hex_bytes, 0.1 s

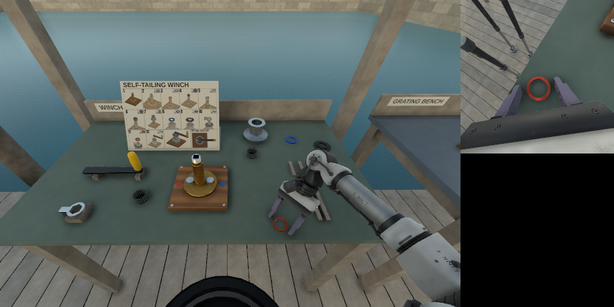R 163 555 284, -43 82 -38, -67 0 74, 65. Base. Camera 571, 0 68 74, 100 0 0

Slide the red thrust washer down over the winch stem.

8048007F6800800800C50800800800
